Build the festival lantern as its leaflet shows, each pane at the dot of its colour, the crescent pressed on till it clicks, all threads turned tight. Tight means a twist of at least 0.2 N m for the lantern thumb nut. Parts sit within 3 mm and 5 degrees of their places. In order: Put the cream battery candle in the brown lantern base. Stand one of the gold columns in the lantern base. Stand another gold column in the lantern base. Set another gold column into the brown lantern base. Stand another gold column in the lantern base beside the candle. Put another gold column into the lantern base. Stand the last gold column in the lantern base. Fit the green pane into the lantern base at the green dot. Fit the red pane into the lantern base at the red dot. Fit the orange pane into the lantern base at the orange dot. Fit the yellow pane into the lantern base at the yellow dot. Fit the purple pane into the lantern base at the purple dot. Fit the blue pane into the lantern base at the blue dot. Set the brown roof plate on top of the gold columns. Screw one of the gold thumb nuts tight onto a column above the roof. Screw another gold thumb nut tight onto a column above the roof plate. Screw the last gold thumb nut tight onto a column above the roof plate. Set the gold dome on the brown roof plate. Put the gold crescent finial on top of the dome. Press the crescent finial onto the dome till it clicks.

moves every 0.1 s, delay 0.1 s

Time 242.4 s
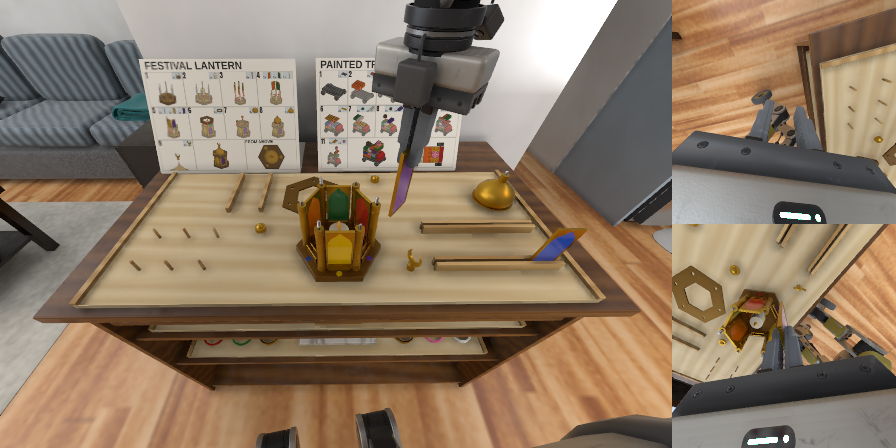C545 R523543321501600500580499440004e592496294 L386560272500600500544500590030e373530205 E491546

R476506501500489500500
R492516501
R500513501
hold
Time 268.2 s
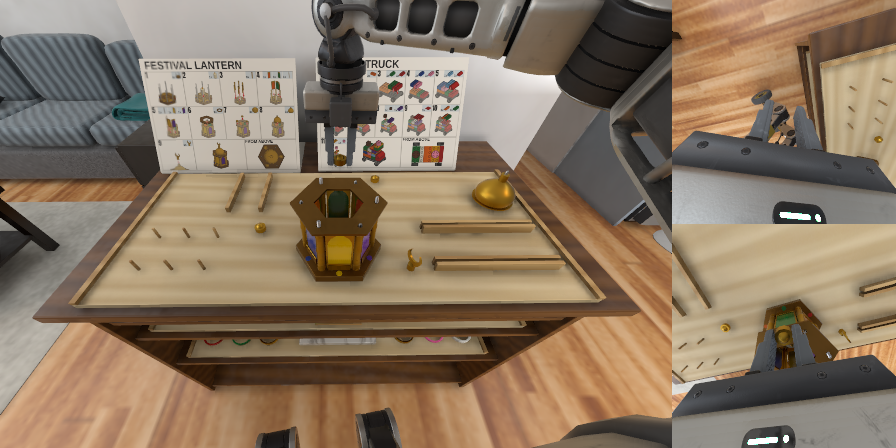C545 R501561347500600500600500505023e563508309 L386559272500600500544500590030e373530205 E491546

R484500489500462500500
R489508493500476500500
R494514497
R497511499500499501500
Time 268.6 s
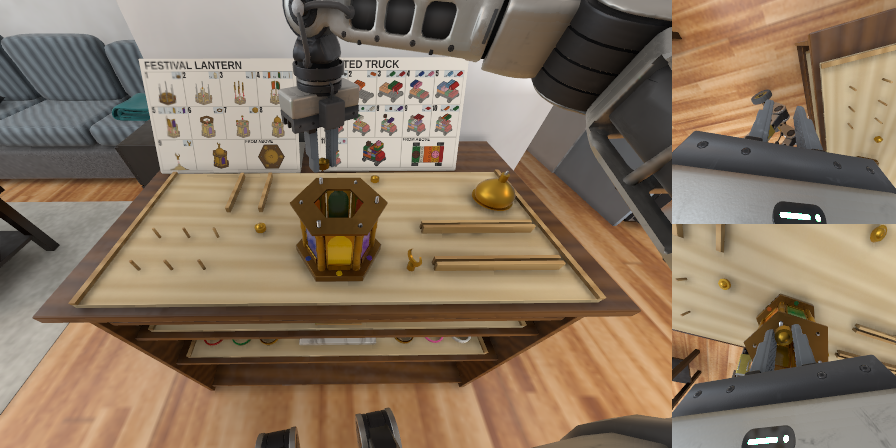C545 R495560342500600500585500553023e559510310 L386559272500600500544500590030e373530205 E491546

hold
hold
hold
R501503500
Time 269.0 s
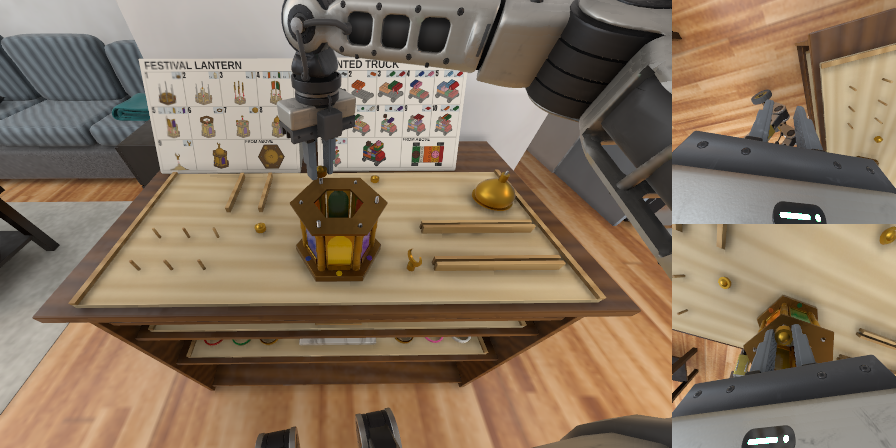C545 R493564342500600500583500555023e559511311 L386559272500600500544500590030e373530205 E491546

R501506500500500499500
R500508500
R499507500
R500505500
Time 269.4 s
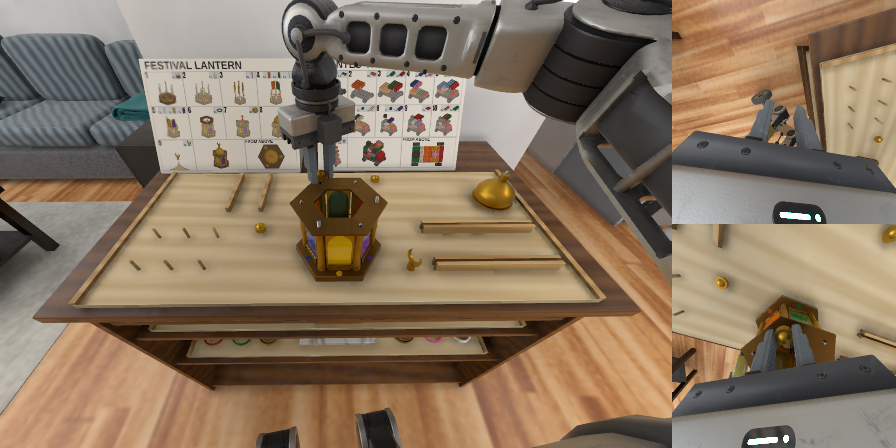C545 R493566342500600500583500555023e559512311 L386559272500600500544500590030e373530205 E491546

hold
hold
R500501500500523500504
R500500500500546500500e499494499
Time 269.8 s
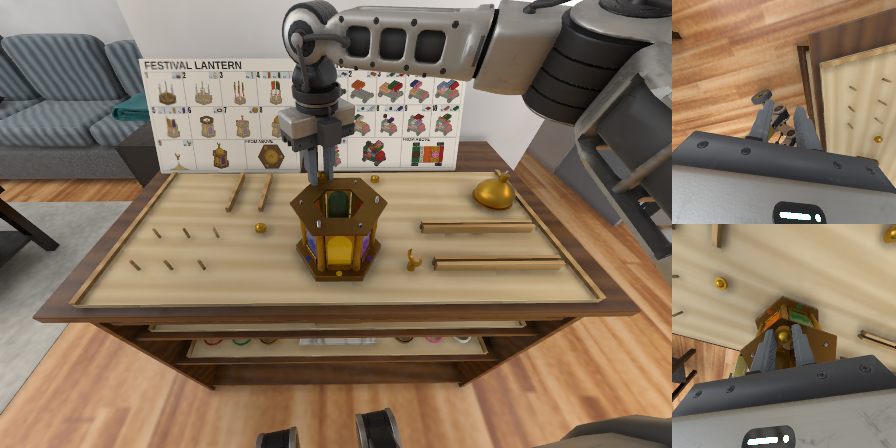C545 R494567342500600500586500551023e559512311 L386559272500600500544500590030e373530205 E491546

R499500500500554500500
R499500500500555500500
R499500500500555500500
R500500500500554500500e499492498
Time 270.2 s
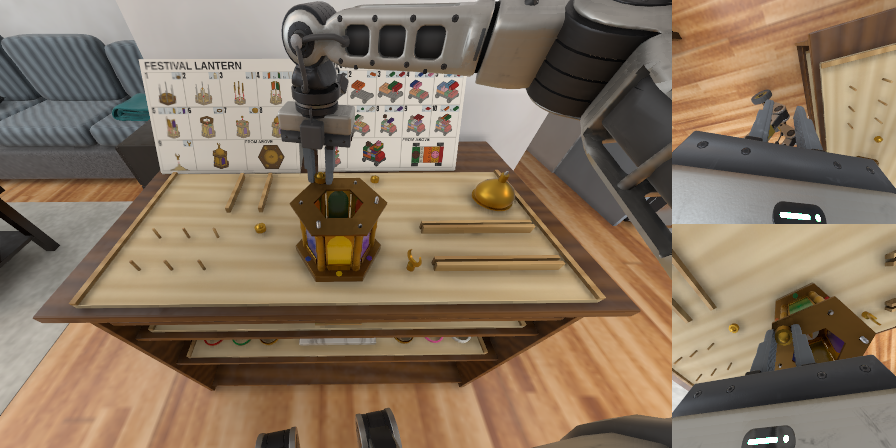C545 R493567342500600500596500472022e558510310 L386559272500600500544500590030e373530205 E491546

R500500500500554500500
R500500500500555500500
R499500500500555500500
R499500500500554500500
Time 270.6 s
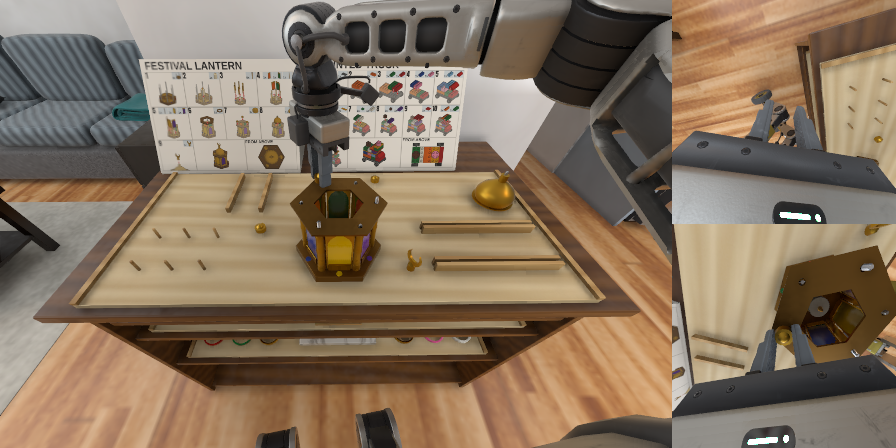C545 R494567342500600500553500415022e558508310 L386560272500600500544500590030e373530205 E491546

R499500500500555500500
R499500500500555500500e497491497
R500500500500555501500
R499500500500555500500
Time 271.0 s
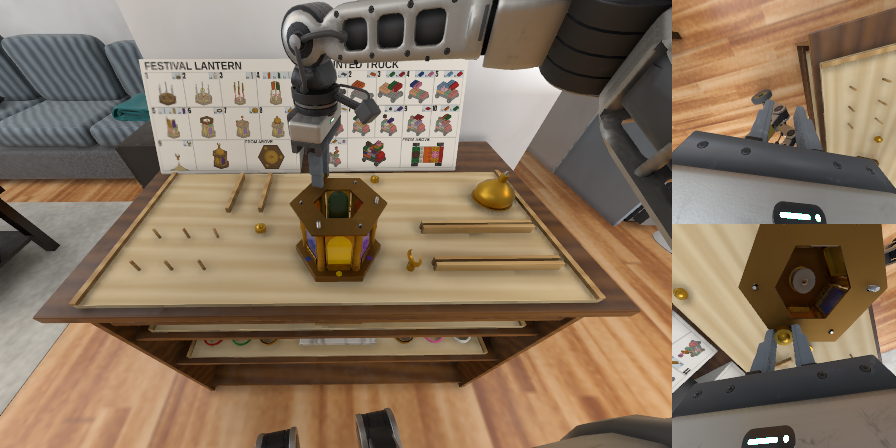C545 R493567342501600500463500407022e557505309 L386560272500600500544500590030e373530205 E491546

R499500500500554500500
R499500500500554500500e497490496
R499500500500555500500
R499500500500555500500
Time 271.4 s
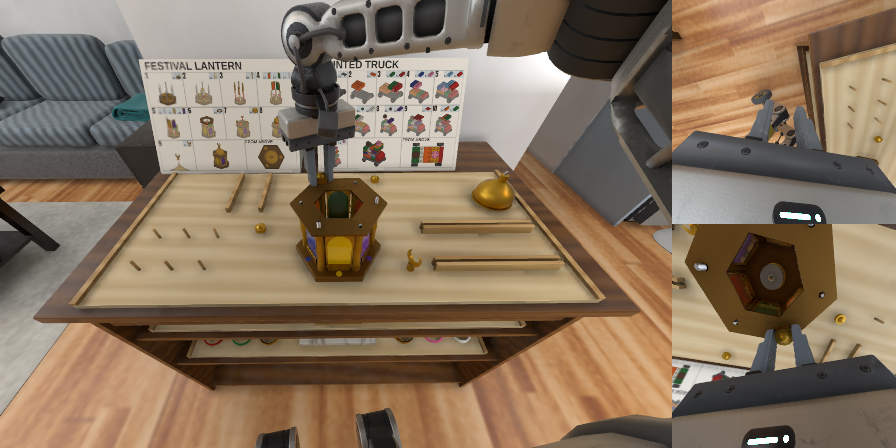C545 R494567342501600500406501465022e556501308 L386560272500600500544500590030e373530205 E491546

R499500500500555500500
R499500499500554500500
R499500499500554500500
R499500499500555500500e494489494
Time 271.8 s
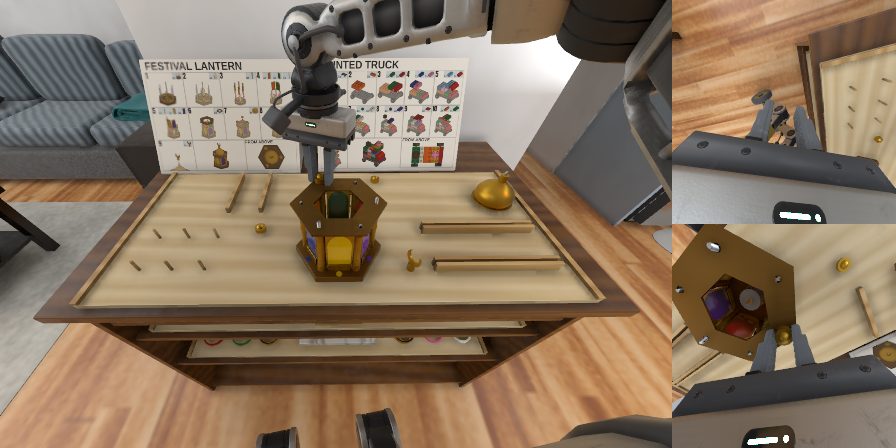C545 R494567342501600500411501546022e554498306 L386560272500600500544500590030e373530205 E491546

R499500500500555500500
R499500500500554500500
R499500500500554500500
R499500499500547500510
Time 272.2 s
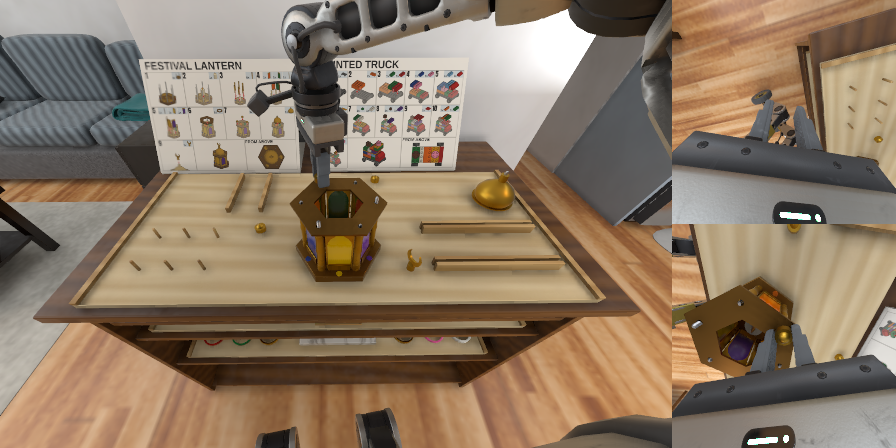C545 R494567342501600500465500594022e551493304 L386559272500600500544500590030e373530205 E491546

R499500499500507500500
R499500500500464500500
R501500501500445500500e507508505
R501500501500442500500
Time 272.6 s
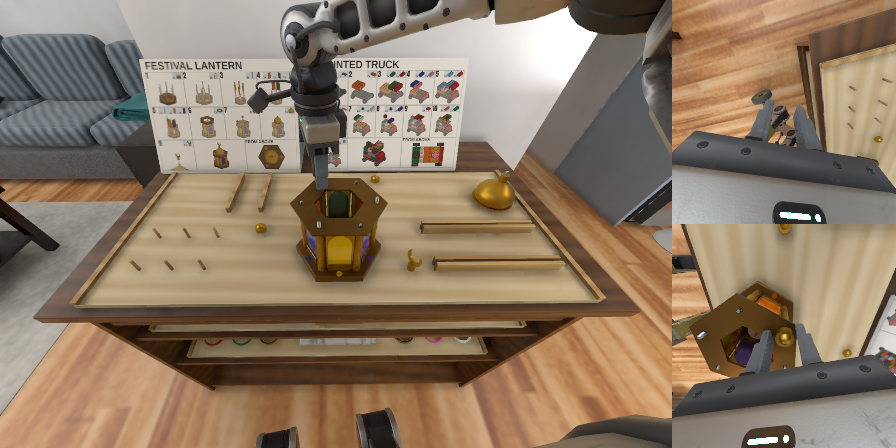C545 R493567342500600500466500594032e551493303 L386559272500600500544500590030e373530205 E491546

R500500500500442500500
R500501500500442500500
R501500500500442500500
R501500500500442500500
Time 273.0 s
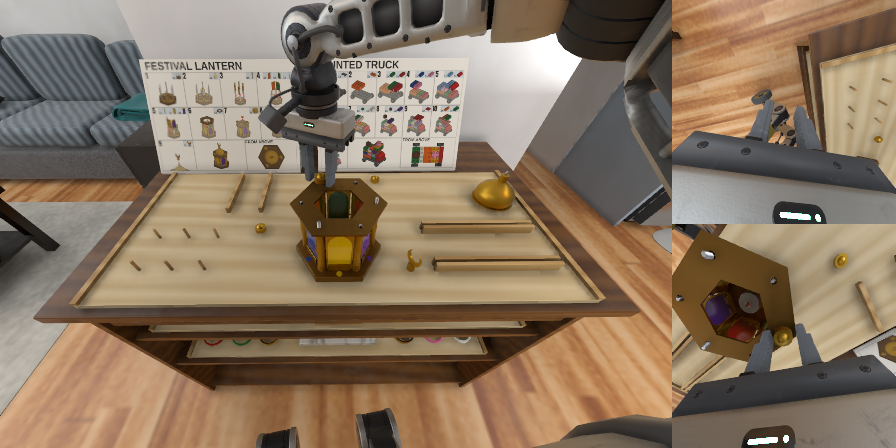C545 R493568342501600500406501533032e554497306 L386560272500600500544500590030e373530205 E491546

R500500500500441500500
R500500500500441500500e503507502
R500500500500442501500
R500500500500442501500
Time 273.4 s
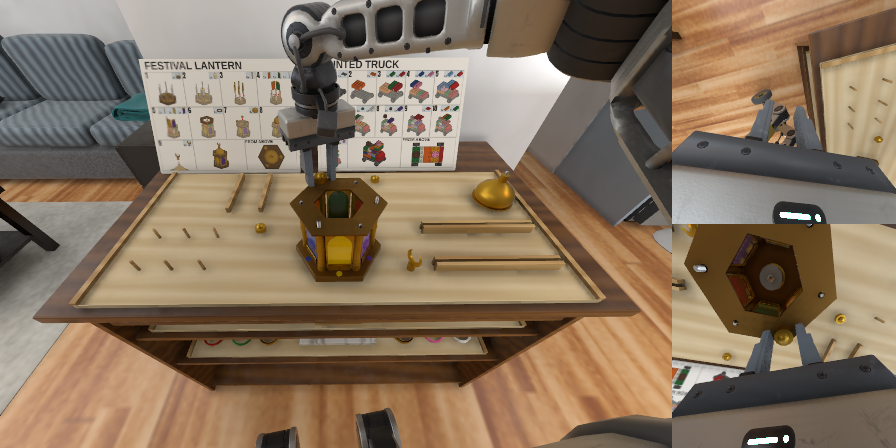C545 R494567342501600500415501447032e556501308 L386559272500600500544500590030e373530205 E491546

R500500500501442500500
R500500500501442500500
R500500500500442500500e501507503
R500501500500442500500
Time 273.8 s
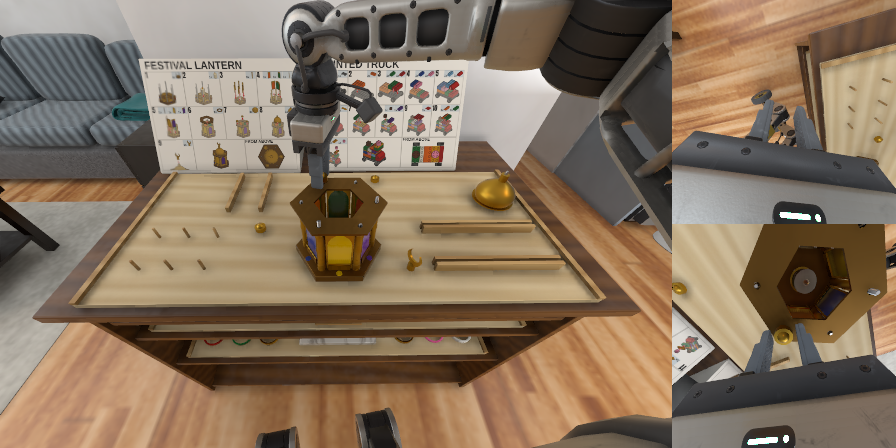C545 R494567342500600500488500401032e558505309 L386559272500600500544500590030e373530205 E491546

R500500500500441500500
R500500500500441500500
R500500501500442500500e500504501
R500501500500442500500
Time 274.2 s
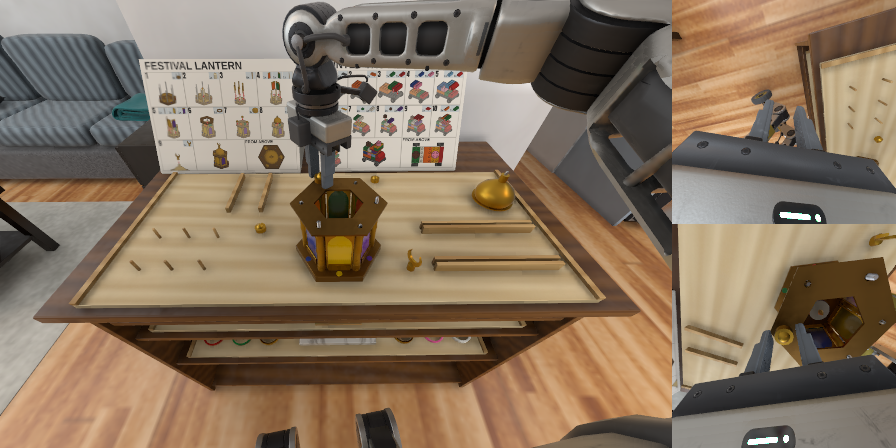C545 R493567342500600500570500428032e558509310 L386560272500600500544500590030e373530205 E491546

R500500500500442500500
R500500500500442500500
R500500500500442500500
R500500500501441500500
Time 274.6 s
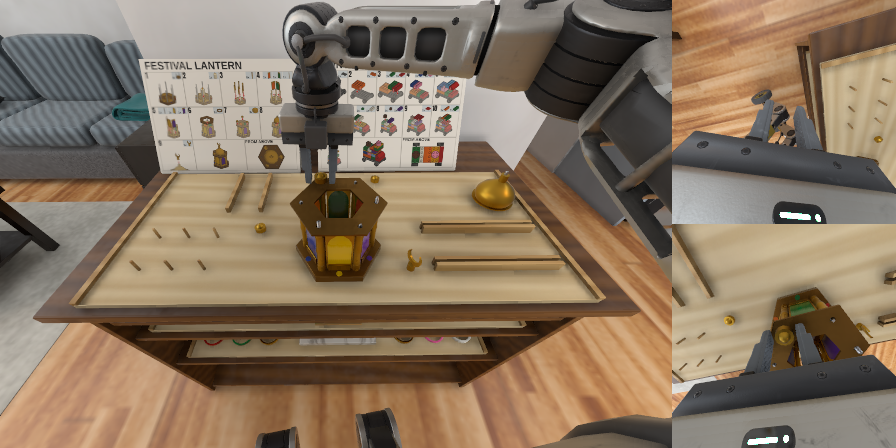C545 R493567342500600500600500509032e558511311 L386559272500600500544500590030e373530205 E491546

R500500500501441500500e502502500
R500500500500446500500
R500500500500467500500
R500501500500488500500
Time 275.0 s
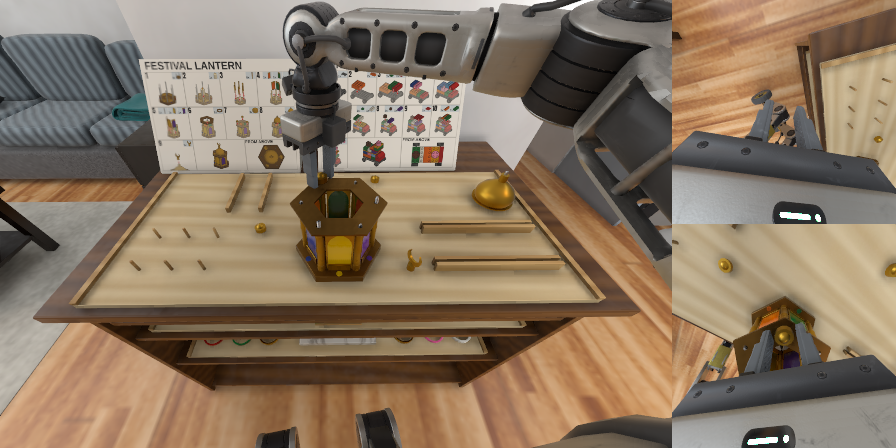C545 R493567342500600500562500579032e559513311 L386559272500600500544500590030e373530205 E491546

R500500500
hold
R500500500500505500486
R500500500500525500500
